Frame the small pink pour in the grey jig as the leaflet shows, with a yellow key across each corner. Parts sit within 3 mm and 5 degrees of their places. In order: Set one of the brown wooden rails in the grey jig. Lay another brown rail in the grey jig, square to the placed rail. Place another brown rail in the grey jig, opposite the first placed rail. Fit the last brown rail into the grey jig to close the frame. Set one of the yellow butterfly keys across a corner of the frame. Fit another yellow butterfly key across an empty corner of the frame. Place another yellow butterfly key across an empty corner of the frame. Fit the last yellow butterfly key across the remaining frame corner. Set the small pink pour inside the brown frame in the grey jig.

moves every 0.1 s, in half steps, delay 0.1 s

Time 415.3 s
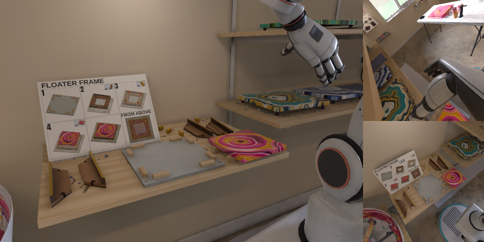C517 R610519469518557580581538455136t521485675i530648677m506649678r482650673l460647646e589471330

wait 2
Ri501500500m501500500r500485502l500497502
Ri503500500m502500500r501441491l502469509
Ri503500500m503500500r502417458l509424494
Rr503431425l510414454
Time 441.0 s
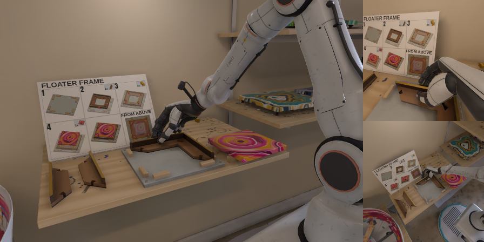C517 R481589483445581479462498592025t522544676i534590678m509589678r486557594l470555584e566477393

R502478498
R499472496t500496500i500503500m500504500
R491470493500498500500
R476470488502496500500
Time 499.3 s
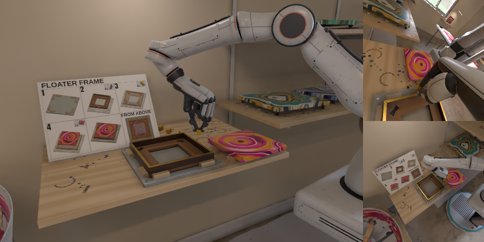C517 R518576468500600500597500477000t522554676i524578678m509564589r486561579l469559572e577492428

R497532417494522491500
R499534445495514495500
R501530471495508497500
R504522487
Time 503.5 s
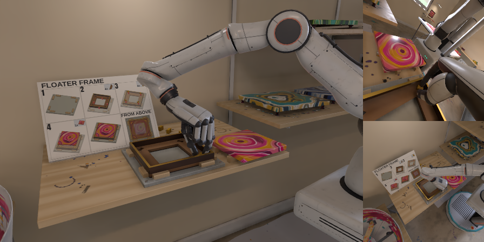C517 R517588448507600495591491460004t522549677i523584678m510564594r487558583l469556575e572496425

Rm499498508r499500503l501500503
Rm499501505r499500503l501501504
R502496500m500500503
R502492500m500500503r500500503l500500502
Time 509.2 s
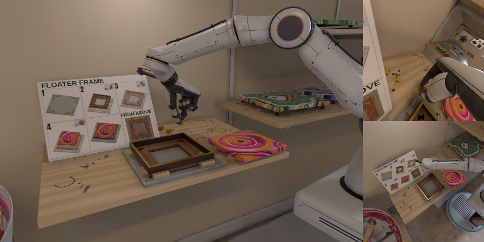C517 R501576502499600509564493577000t522555676i524579677m509563590r486560580l469559573e577491426

R501522431500470500500
R501530453500478500500
R502532473500484500500
R501528484500490500500
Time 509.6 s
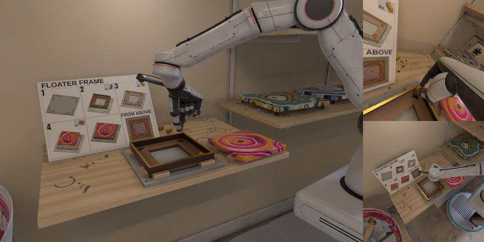C517 R501579486498599511543491590000t522555676i524579677m509564589r486560579l469560572e585483417

R503524493498494500500
R502522498498496500500
R504512499
hold
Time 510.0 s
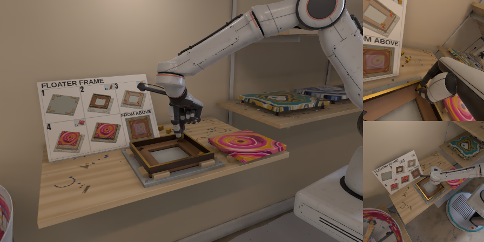C517 R500585484497599511537491592000t522555676i524579677m509564589r486560579l469560572e585483417

hold
hold
hold
hold
R502498502500504500500
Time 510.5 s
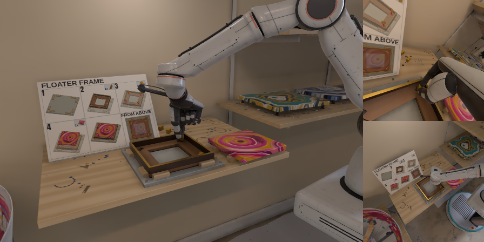C517 R501586484497599510537491592000t522555676i524579677m509564589r486560579l469560572e585483417

R502500502498506502500
R504502499498504502500
R504504499
R502504500
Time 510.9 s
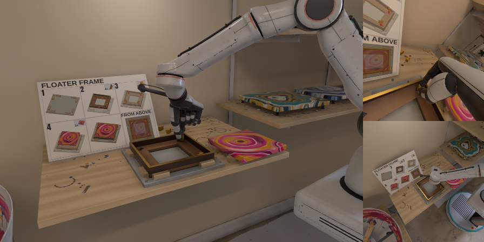C517 R501587484497599510540492591000t522555676i524579677m509564589r486560579l469560572e585483417

R502504500
R504502499
R504504499
R502506500
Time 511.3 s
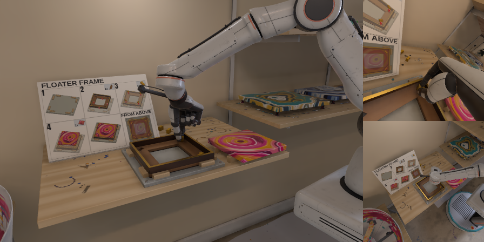C517 R501587484496599510540492591000t522555676i524579677m509564589r486560579l469560572e584483417

R502508500
hold
hold
hold
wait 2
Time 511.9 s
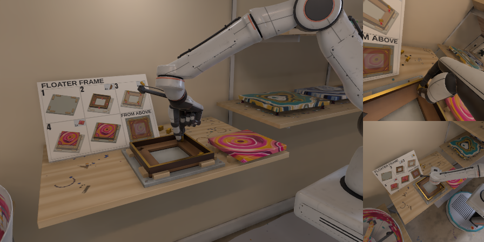C517 R500588484496599510540492591000t522555676i524579677m509564589r486560579l469560572e584483417

R504502499
R504498499
R504494499
R504490499
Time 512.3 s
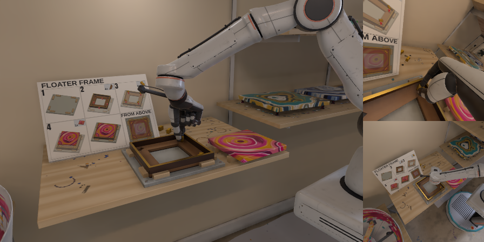C517 R501587484497599510540492591000t522555676i524579677m509564589r486560579l469560572e584483417

hold
R502494500
Rt503517494r500501500
hold
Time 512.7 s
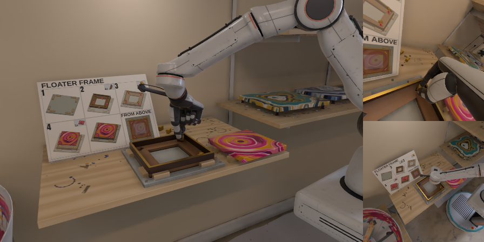C517 R501586484497599510540492591000t522555676i524579677m509564589r486560579l469560572e585483417

hold
R502500498500502500500
R502502498
R502504500
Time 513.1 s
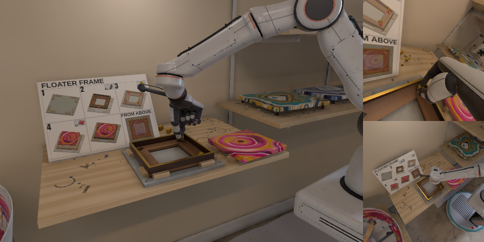C517 R501586484497599510541492591000t522555676i524579677m509564589r486561580l469560572e584483417

R504504499
hold
R502500498
R502500500
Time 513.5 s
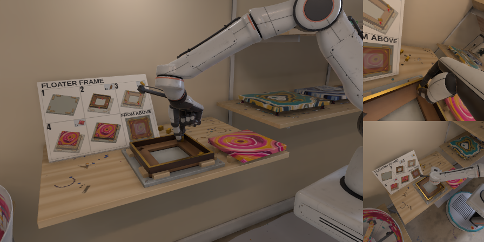C517 R501587484497599510541492591000t522555676i524579677m509564589r486561580l469560572e584483417

R504502501
hold
R502500500
R502500500
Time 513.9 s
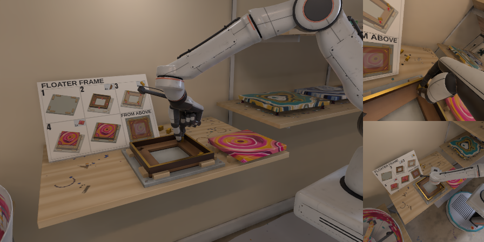C517 R501588484497599510541492591000t522555676i524579677m509564589r486561580l469560572e584484417

R502502500
hold
hold
hold
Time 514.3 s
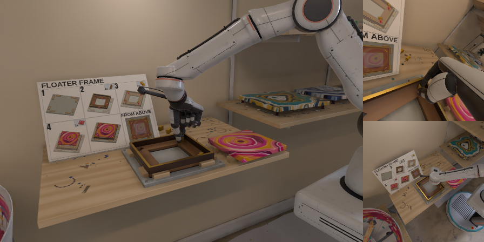C517 R501588484497599510541492591000t522555676i524579677m509564589r486561580l469560572e584484417

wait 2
R502496500
R502490500
R502486500
R504486499
hold
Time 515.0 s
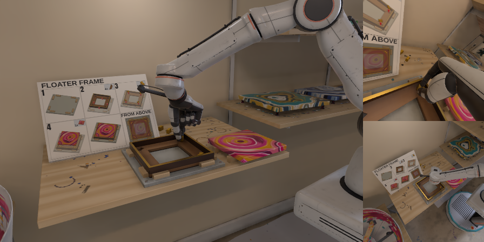C517 R501587484497599510541492591000t522555676i524579677m509564589r486561580l469560572e584483417

hold
R502498500
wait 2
R500498498503498491500
R498498498507496483500
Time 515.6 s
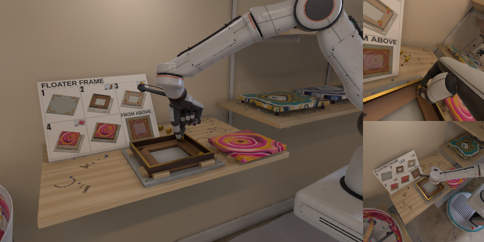C517 R501586484497599510541492591000t522555676i524579677m509564589r486561580l469560572e584483417

R496500499509494478500
R498500500509494480500
R500500500506498487500
R502500500501500496500
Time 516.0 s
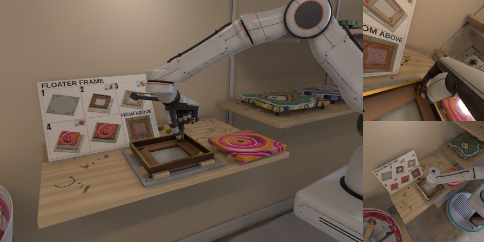C517 R500586484512598516535481592000t522555676i524579677m509564589r486561580l469560572e579487417

R502500500
R504502499
hold
R502500502
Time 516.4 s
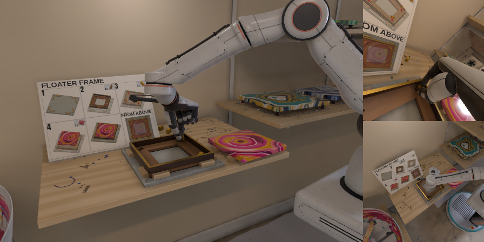C517 R501587484513598516535481592000t522555676i524579677m509564589r486561580l469560572e577488417

R502500500
R502500498
R502502498
R502502500
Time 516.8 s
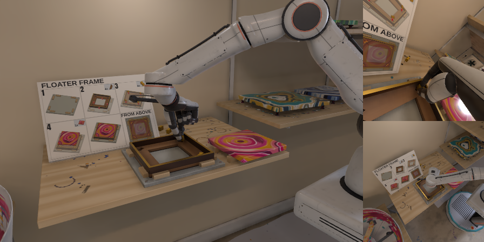C517 R500587484512598516535481592000t522555676i524579677m509564589r486561580l469560572e577489417

R502504502
hold
R504506499
hold
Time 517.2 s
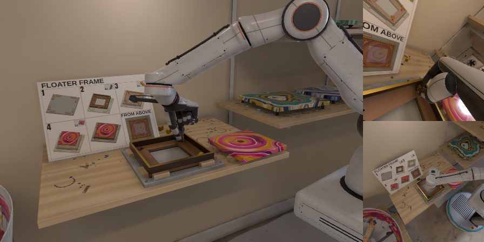C517 R500587484512598516535481592000t522555676i524579677m509564589r486561580l469560572e577489417

hold
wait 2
R502496502
R502488502
hold
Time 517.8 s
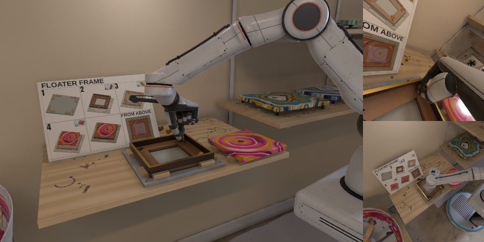C517 R500587484512598516535481592000t522555676i524579677m509564589r486561580l469560572e577489417

hold
hold
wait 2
R506496499497502509500
R508496499493502517500
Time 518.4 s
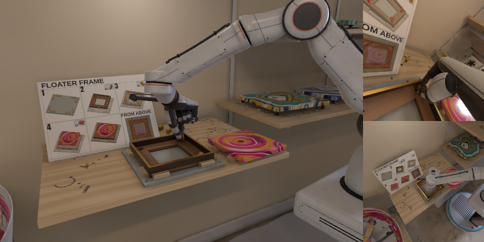C517 R500586485512598516535481592000t522555676i524579677m509564589r486561580l469560572e578488417

R510496498491502522500
R508498499491502520500
R506500499494502513500
R504502499
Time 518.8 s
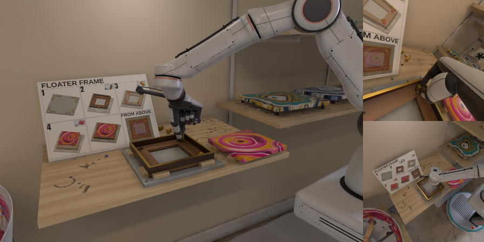C517 R501586484499599510539491592000t522555676i524579677m509564589r486561580l469560572e584484417

hold
R502500500t504516494
hold
R502500500
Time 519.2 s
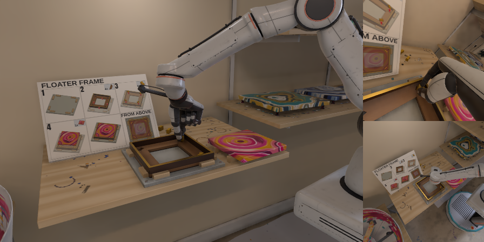C517 R501587484497600509539493592000t522555676i524579677m509564589r486561580l469560572e585483417

R502502500
R502502498
R504500499
R504500501
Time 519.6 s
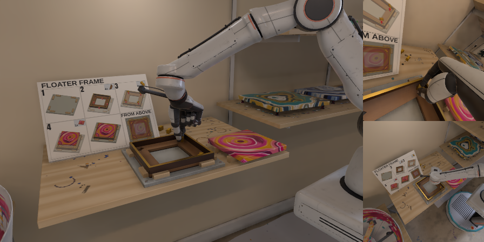C517 R501588484497600509539493592000t523555676i524579677m509564589r486561580l469560572e584483417

hold
hold
R502502500
R502504500
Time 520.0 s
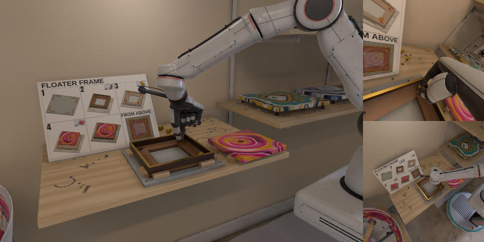C517 R501588484497600509539493592000t523555676i524579677m509564589r486561580l469560572e584483417

hold
hold
R504500499
hold
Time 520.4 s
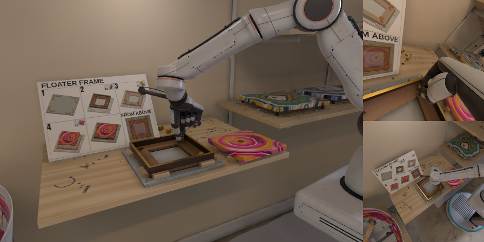C517 R501588484497600509539493592000t523555676i524579677m509564589r486561580l469560572e584483417

hold
R502494500t502517495i502484494
R502490500
R502486500
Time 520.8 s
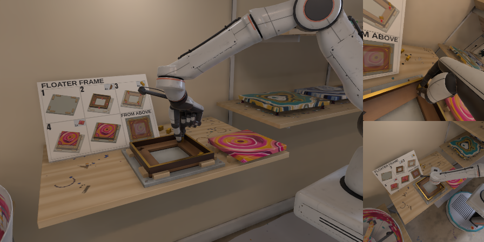C517 R501588484497600509539493592000t523555676i524579677m509564589r486561580l469560572e584483417

R504486499
R504490499
hold
hold
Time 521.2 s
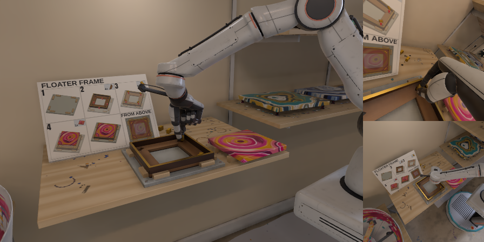C517 R501586484497600509539493592000t522555676i523579677m509564589r486561580l469560572e585483417

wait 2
R502500500
R502502500
R502504500
R502504500
R502504500
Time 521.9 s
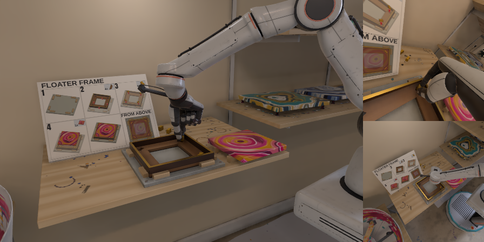C517 R501587484497600509539493592000t522555676i523579677m509564589r486561580l469560572e585483417

R504502497
R504504497
R502506500
hold
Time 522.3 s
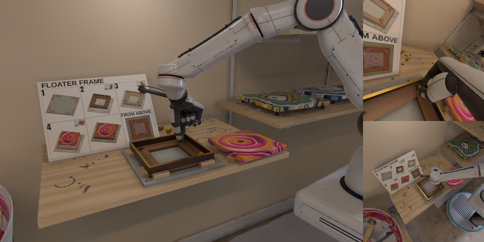C517 R501587484497600509539492592000t522555676i523579677m509564589r486561580l469560572e584483417

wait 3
Rt502517494
hold
hold
R504500499
R504496499
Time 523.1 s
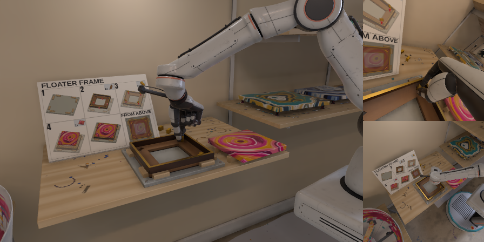C517 R501587484497600510539492592000t522555676i523579677m509564589r486561580l469560572e584483417

hold
R502498498
hold
R502500498
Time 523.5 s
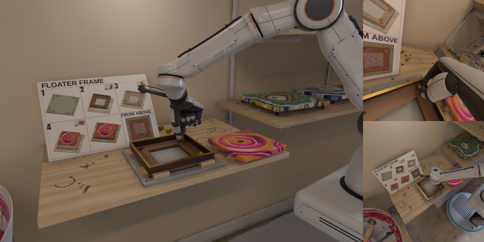C517 R501587484497600509539493592000t522555676i523579677m509564589r486561580l469560572e585483417

R502502500
hold
R504504501
hold
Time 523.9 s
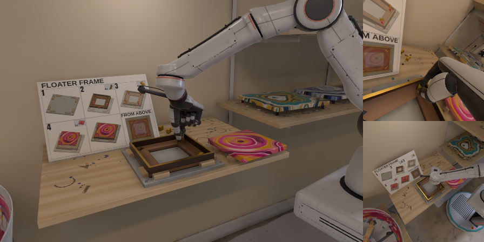C517 R501587484497600509539493592000t522555676i523579677m509564589r486561580l469560572e584483417

R504504499
hold
Rt501516494i503483494
hold
hold
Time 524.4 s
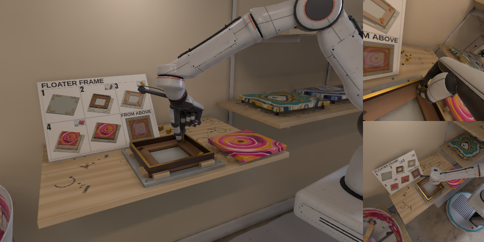C517 R501588484497600509539493592000t522555676i523579677m509564589r486561580l469560572e584483417

R504498499
R504494499
R502494502
R500496502
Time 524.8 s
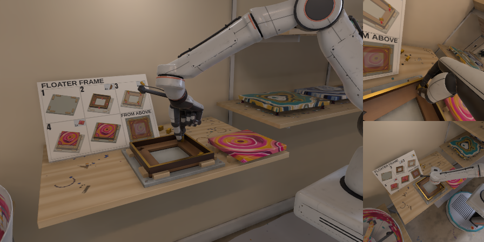C517 R501587484497600509539493592000t522555676i523579678m509564589r486561580l469560572e585483417

hold
R502500500
R502502500
R504502499
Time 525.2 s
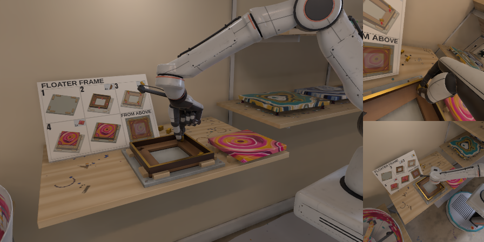C517 R501587484497600509539493592000t522555676i523579678m509564589r486561580l469560572e584483417

R504504497
hold
R502502500
hold
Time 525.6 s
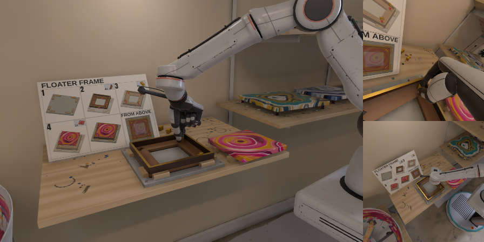C517 R501588484497600509539493592000t522555676i524579678m509564589r486561580l469560572e584483417

hold
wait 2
Rt501508498i501491497
Rt501500500i500499500
Rt500499500i500501500
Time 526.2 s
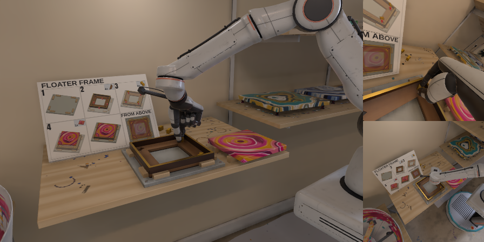C517 R501588484497600509539493592000t522555676i523579678m509564589r486561580l469560572e584484417

Rt500499500i500502500
Rt500498500i500502500
hold
hold
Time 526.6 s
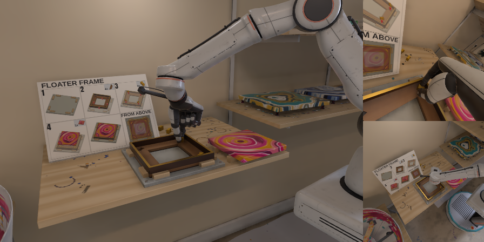C517 R501588484497600509539493592000t522553676i523582678m509564589r486561580l469560572e584484417

Rt500498500
hold
R502496498i500499500
Rt500499500
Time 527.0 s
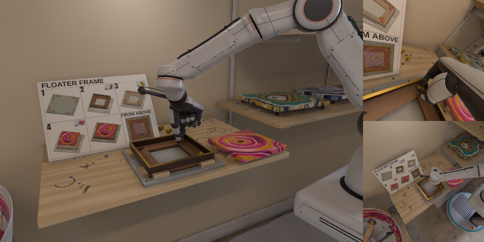C517 R501588484497600509539493592001t522552676i523582678m509564589r486561580l469560572e584484417

Rt500499500i500500499m500499502r500499502l500499502
R504496499t500499500i500501500m500501505r500500504
Ri499502500m500501505r500500505
Rt500499500m500498509r500499505l501497505
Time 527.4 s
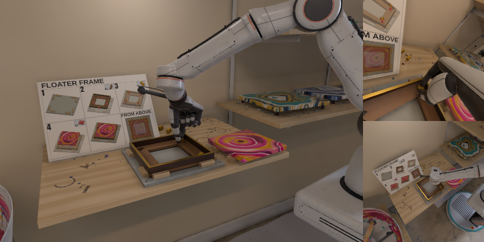C517 R501588484497600509539493592001t522550676i524582678m509564591r486560582l468559574e584483417

R502498500m500498508r500500505l500499504
Rm500500505r500496506l501498507
R502496500m499500503r500497505l501499506
R502492500m499500503r500498505l502498504
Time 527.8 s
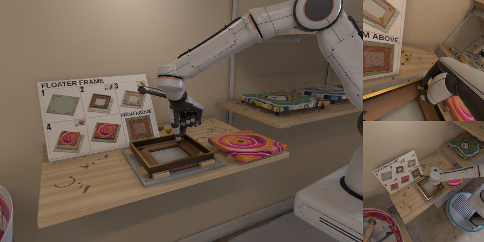C517 R501588484497600509539493592003t522549676i523584678m509563600r486559589l469557579e584483417

R502486500l501500502
R502478500m500500503l501500502
R501472504t500495500i499505500m500499502
R498468511500498500500m500499502l500500501
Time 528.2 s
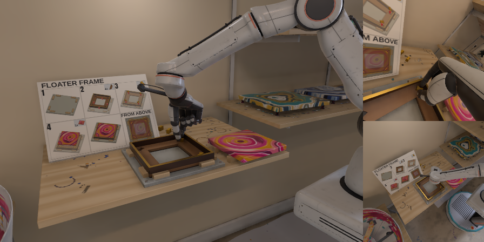C517 R501585484497600509539493592002t522549676i523584678m509563604r486557593l470555584e585483417

R491468530500488500500
R480470552500474498500
R473478569500462498500
R468486578500454498500
